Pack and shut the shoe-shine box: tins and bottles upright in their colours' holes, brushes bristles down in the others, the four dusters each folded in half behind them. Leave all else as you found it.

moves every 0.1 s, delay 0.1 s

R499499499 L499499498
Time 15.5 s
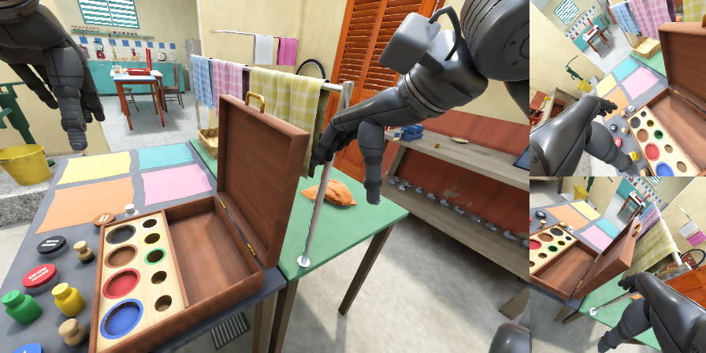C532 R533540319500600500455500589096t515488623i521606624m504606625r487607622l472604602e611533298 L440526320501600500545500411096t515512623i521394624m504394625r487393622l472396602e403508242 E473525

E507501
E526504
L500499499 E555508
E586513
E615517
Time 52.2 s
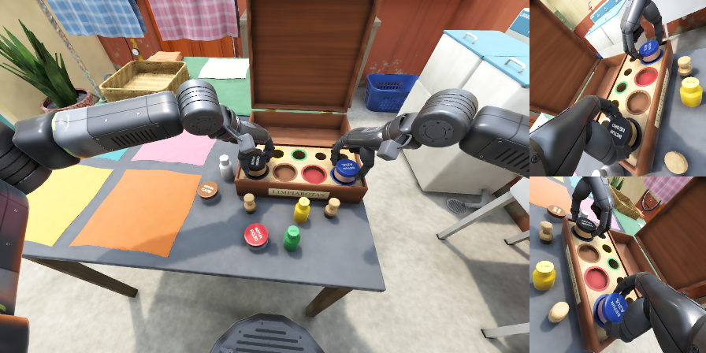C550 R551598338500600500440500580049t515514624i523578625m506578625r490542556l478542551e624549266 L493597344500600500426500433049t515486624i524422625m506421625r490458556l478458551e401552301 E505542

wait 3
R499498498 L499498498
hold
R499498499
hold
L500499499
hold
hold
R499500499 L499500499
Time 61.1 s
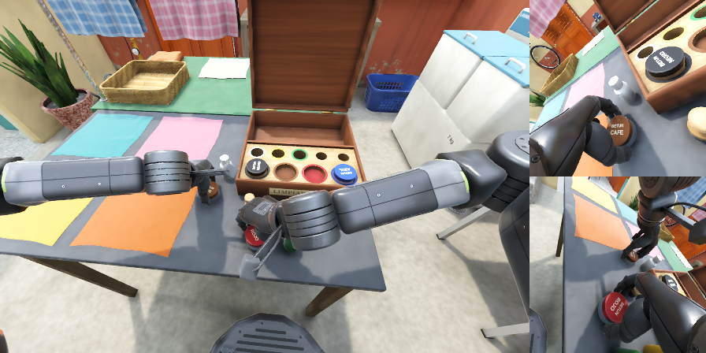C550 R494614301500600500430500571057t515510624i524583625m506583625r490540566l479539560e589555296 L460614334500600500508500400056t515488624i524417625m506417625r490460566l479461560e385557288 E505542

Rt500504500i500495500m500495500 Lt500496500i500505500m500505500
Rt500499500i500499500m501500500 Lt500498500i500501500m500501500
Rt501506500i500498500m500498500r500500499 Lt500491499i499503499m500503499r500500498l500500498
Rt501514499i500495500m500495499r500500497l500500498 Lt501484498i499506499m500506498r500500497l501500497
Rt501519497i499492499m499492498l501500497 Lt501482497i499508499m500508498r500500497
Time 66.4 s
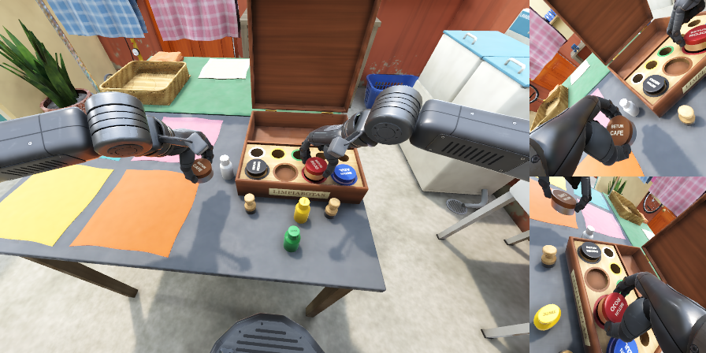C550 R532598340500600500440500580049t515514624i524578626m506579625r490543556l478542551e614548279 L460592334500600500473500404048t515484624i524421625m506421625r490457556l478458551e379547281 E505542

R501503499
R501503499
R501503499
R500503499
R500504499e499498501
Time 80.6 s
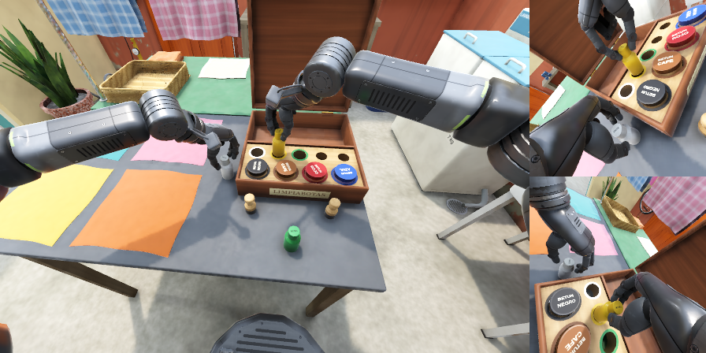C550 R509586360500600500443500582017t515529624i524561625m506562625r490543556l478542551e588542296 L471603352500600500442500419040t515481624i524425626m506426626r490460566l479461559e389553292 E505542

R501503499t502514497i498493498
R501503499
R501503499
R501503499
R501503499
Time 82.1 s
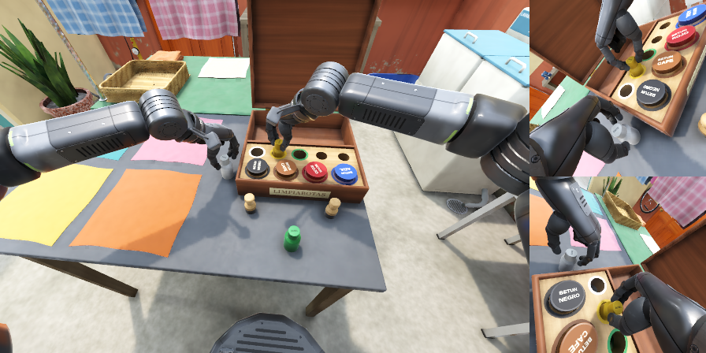C550 R509596360500600501443499582017t515529624i523561625m506562625r490543556l478542551e589546296 L470603352500600500442500419040t515481624i524425626m506426626r490460566l479461559e389553292 E505542

R501506499
R501503499
hold
R501500499
hold
hold
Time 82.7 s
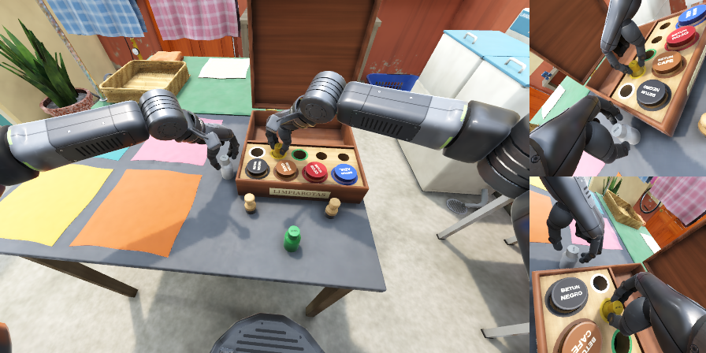C550 R509599360500600502443499582017t515529624i523561625m506562625r490543556l478542551e589547296 L470603352500600500442500419040t515481624i524425626m506426626r490460566l479461559e389552292 E505542

Rt500510497i500495498m500495498 Lt500497500i500504500m500504500
Rt500504499i500498499m500498499 Lt500495500i500506500m500506500
Rt500499500i500501500m500501500 Li500506500m500506500
Rt500499500i499501500m500501500 Lt500496500i500506500m500506500
Rt500498500i499502500m500502500 Lt500496500i500506500m500506500
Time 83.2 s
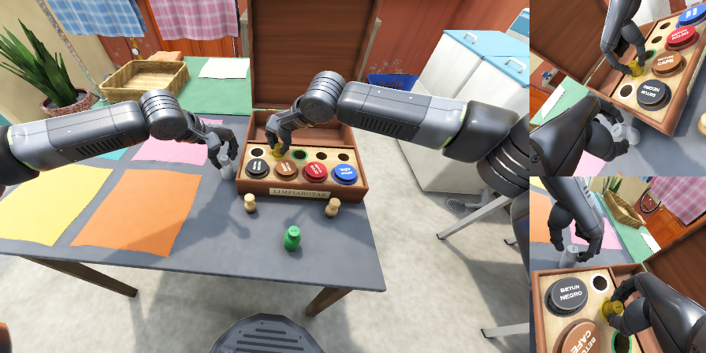C550 R509599360500600502443499582020t515528624i523562625m506563625r490543556l478542551e589547296 L471603352500600500442500419029t515476624i524432626m506432626r490460566l479461559e389552292 E505542

Rt500498500i500502500m500502500 Lt500496500i500506500m500506500
Rt500495500i500507500m500507500r500499501l500499501 Lt500496500i500506500m500506500
Rt500493500i500509500m500509500r500499502l501498504 Lt500495500i500506500m500503500
Rt500495500i500508500r500500505l500499503 Lt499500500i500507500m500500499
Ri501504500r500499504l501498505 Lt500496499i499503499m500504498
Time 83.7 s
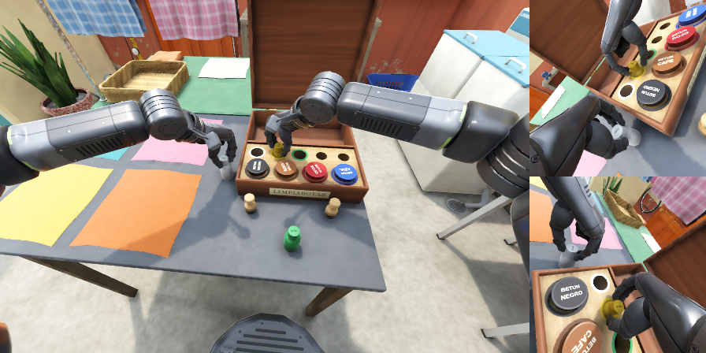C550 R509600360500600502443499582034t515521624i523571625m506571625r490542557l478541553e589547296 L471603352500600500442500419019t515473625i524440626m506438626r490460566l479461559e389552292 E505542

Rr500499506l500500503 Lt501490498i499504498m500507498r500500499l500500499
Rr500499505l500500503 Lt502487497i499504498m500506498r500500497l501500497
Rr500499504l500500502
Rr500500502 Lt501488497i499505498r500500497l501499497
Rr500500501l501500501 Lr500500497l501499497
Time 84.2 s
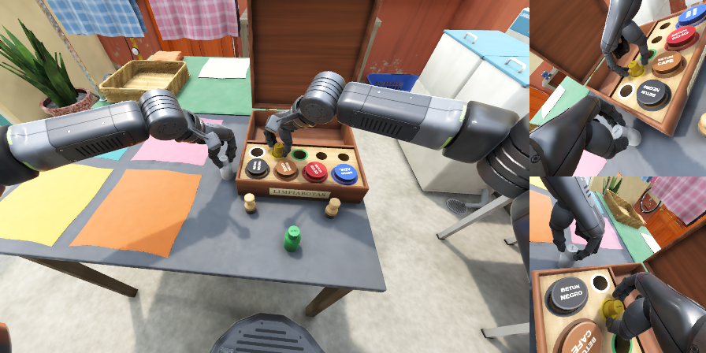C550 R509599360500600502443499582038t515520624i524573625m506573625r490540565l478540558e589547296 L471603352500600500442500419017t516472625i524440626m506439626r490460563l479461557e389552292 E505542

Rr500500501l501500501 Lm500506498
Lr500500497l500500498
Rl500499501 Lt501487496i499506498l500500498
R500497499 Lr500499497
R500494499 Lm499507497l500499498
R500490499
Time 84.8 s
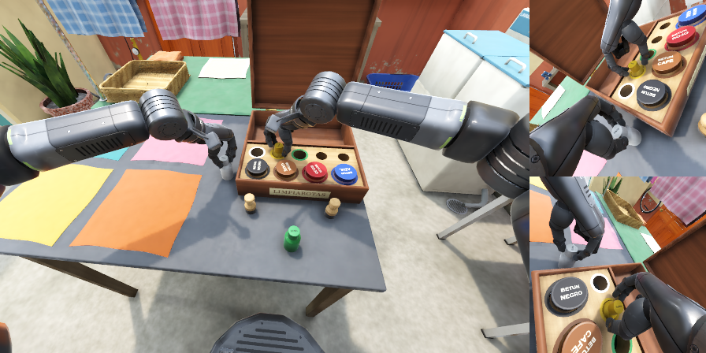C550 R509599360500600502443499582038t515520624i524573625m506573625r490540566l478539559e589547296 L470603352500600500442500419017t516472624i524440625m507439626r490460558l479460553e389552292 E505542

R501486498 Lr499499499
R501482495 Lt501486496l500499499
R502480491 L500498499r500499499
R502484482500499500500 L500496499i498507498r500499499
R503488474500498500500 L501493499r500498499
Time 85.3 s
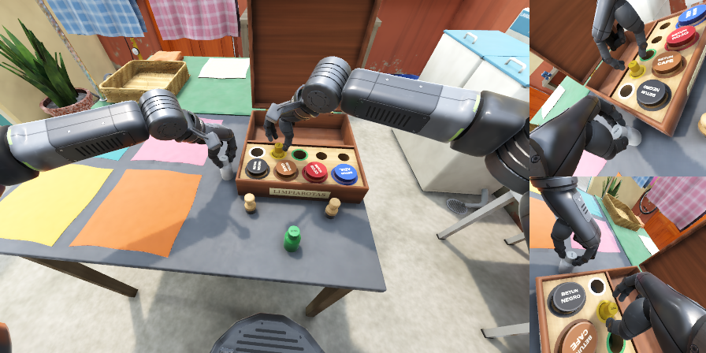C550 R509592358500600502443499582038t515520624i524573625m506573625r490540566l478539560e590544295 L470603352500600500442500419017t516472624i524440625m506439625r490458557l478459551e389552292 E505542

R504494467499497500500e515493491 L501489499t501485496m500508497
R504497463499497500500 L501486499
R504499460500497500500 L501483499
R504500461499497500500 L501481499
R504499460499497500500 L501476500
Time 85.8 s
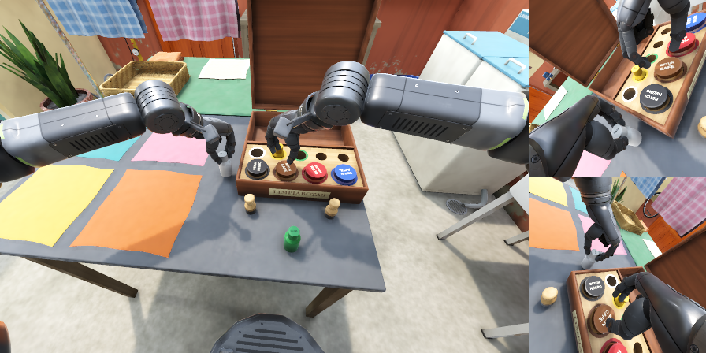C550 R510589341500600502439499579038t515520624i524573625m506573625r490540566l478539560e598541290 L470598352500600500442500419017t516472624i524440626m506439626r490457556l478458551e389550292 E505542

R504499461499497500500e514496490 L501473499
R504499460499497500500e513495490 L501469499
R504499461499497500500e513497490 L502469500
R504499461500496500500 L508471503
R504500460500496500500 L516477506500501500500
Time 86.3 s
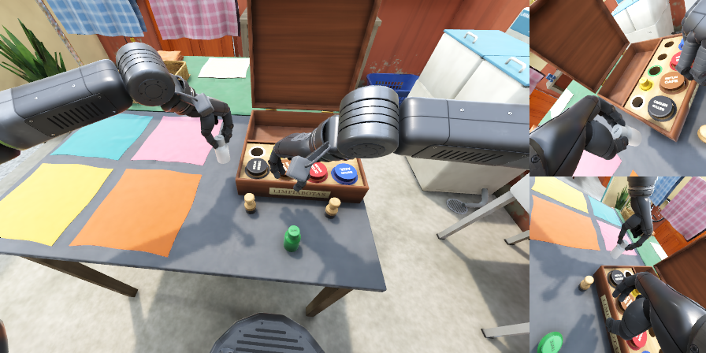C550 R512589320500600501435499576038t515520624i524573625m506573625r490540566l478539560e606540285 L471584352500600500442500419017t516472624i524440626m506439626r490457556l478458551e389545292 E505542

R504501461499497500500 L524487508500503501500
R504502463499497500500 L528495510500503501500
R503508469499497500500 L530499511500503500500
R502516476e503506499 L529500511500503499500e525497515
R501521486 L526502510500503500500
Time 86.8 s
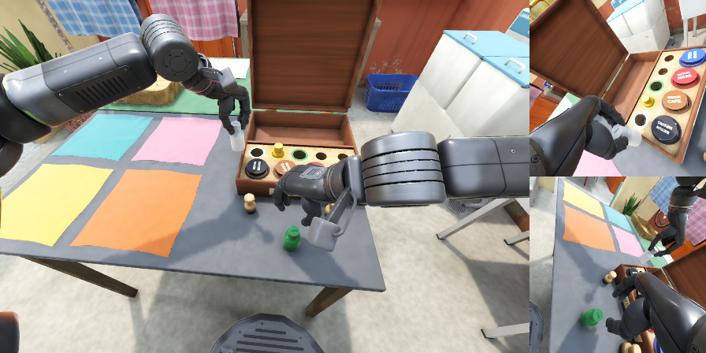C550 R514591301500600501430499572038t515520624i524573625m506573625r490540566l478539560e610541281 L483578358499600499438499421017t516472624i524440626m506439626r490457556l478458551e401542300 E505542

R500521494 L522504508501503500500
R500518498 L515509505
R500514498 L507513503t500485496
R499509499 L502513501500500500500
R499506500 L500510499
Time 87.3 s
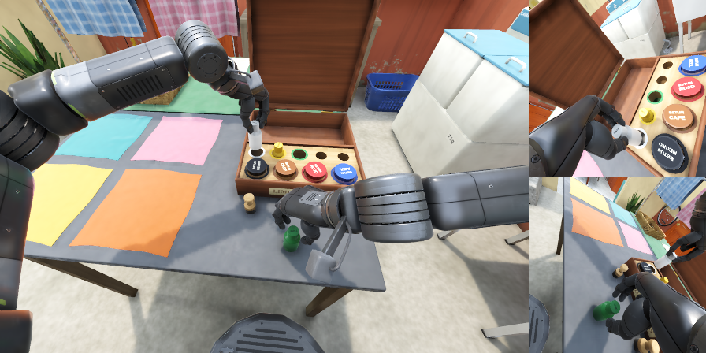C550 R514601297500600500430500571038t515520624i524573625m506573625r490540566l478539560e610547281 L493582362500600500435499424017t516472624i524440626m506439626r490457556l478458551e409543305 E505542

L500507499
R500500499 L500505499
hold
hold
hold
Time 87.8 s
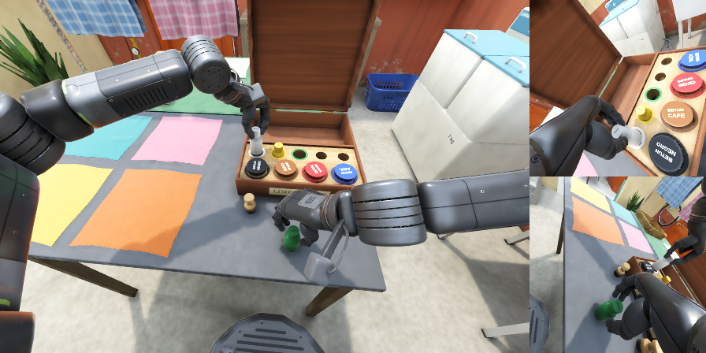C550 R514603297500600500430500571038t515520624i524573625m506573625r490540566l478539560e610548281 L493586362500600500435499424017t515472624i524440626m506439626r490457556l478458551e409545305 E505542

hold
hold
L499498499
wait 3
L500499499
L500500499501500500500
L500502499502500500500
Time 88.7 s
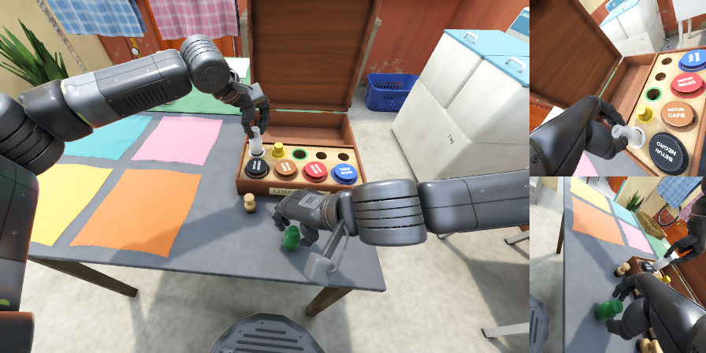C550 R514603297500600500430500571038t515520624i524573625m506573625r490540566l478539560e610548281 L493586362500600500435500424017t515472624i524440626m506439626r490457556l478458551e409545305 E505542

L500502499502500500500
L501502499
L501503499501500500500
L500503499
L500503499
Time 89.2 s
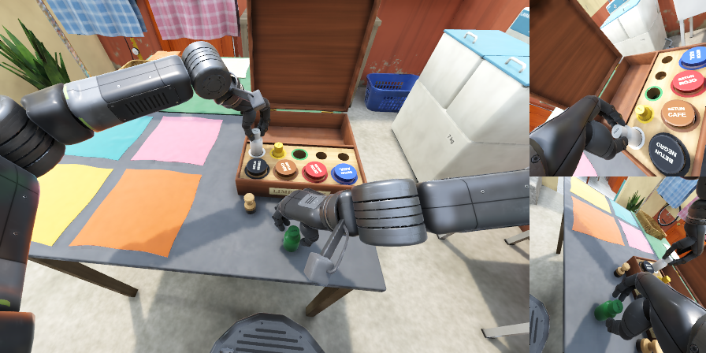C550 R514603297500600500430500571038t515520624i524573625m506573625r490540566l478539560e610548281 L493588362500600502435502424017t515472624i524440626m506439626r490457556l478458551e408546305 E505542

L500503499
L500503499
L500502499
L500502499
L500504499
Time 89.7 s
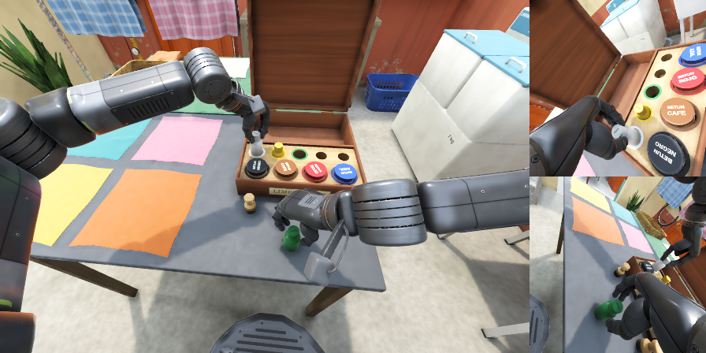C550 R514603297500600500430500571038t515520624i524573625m506573625r490540566l478539560e610548281 L493590362500600502435502424017t515472624i524440626m506439626r490457556l478458551e408547305 E505542

L500506499
L500508499
L499509499e500502500
L499509499e500502500
L500508499e500503500
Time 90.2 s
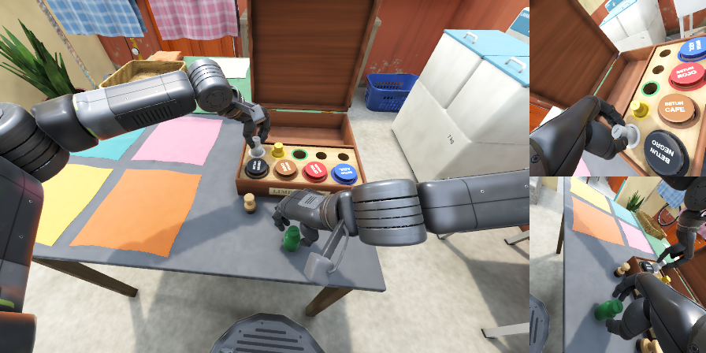C550 R514603297500600500430500571038t515520624i524573625m506573625r490540566l478539560e610548281 L493595362499600502435501424017t515472624i524440626m506439626r490457556l478458551e408549305 E505542

L500509498
L500508499
L500505499
L500503499
hold
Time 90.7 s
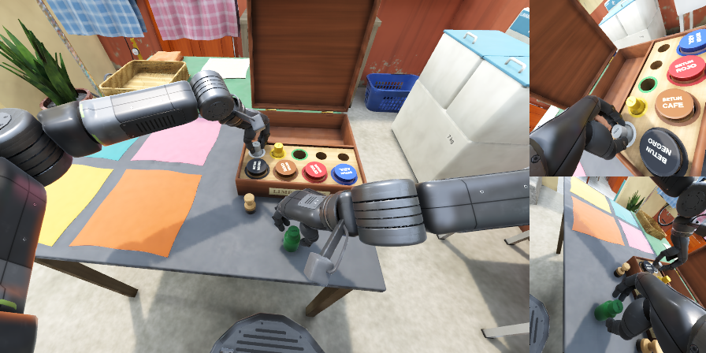C550 R514603297500600500430500571038t515520624i524573625m506573625r490540566l478539560e610548281 L493599362500600502435502424017t515472624i524440626m506439626r490457556l478458551e408550305 E505542

hold
hold
Rt500505500i500495500m500495500 Lt500493498i500503499m500504498
Lt500499500i500500501m500501500
Rt500505500i500495500m500495500 Lt500501500i500499500m500499500
Rt500504500i500495500m500495500 Lt500501500i500498500m500498500
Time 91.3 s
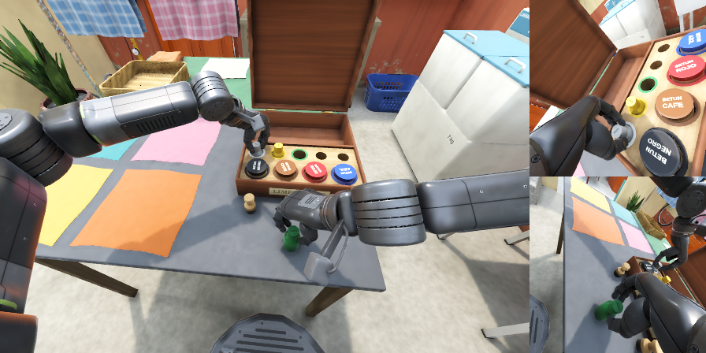C550 R514603297500600500430500571029t515524624i524569625m506569625r490540566l478539560e610548282 L493599362500600503435502424019t515473624i524440626m506439626r490457556l478458551e408551305 E505542

Rt500504500i500495500m500495500 Lt500502500i500498499m500497500
Rt500504500i500495500m500495500 Lt500502500i500497500m500497500
Rt500504500i500495500m500495500 Lt500508500i500489500m500491500r500502503l500501503
R499499499t500499500i500495500m500495500 Lt500507500i500489500m500491500r500501503
Rt500504499i499499499m500499499 Lt500503500r500502506l501502506
